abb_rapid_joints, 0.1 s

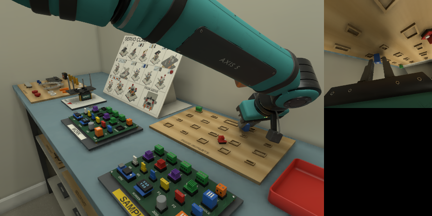R joints 32 18 96 48 58 -99, 819 -307 35, 54 41 -74, -66 75 -7, 25. Camera 216 -405 313, 77 52 -38, 56 -83 0
MoveAbsJ [31.9,18.4,95.9,47.7,58.3,-98.7], vmax, fine, tool0;
g_MoveTo 24.5;

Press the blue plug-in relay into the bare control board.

MoveAbsJ [31.9,18.4,96.0,47.6,58.2,-98.6], vmax, fine, tool0;
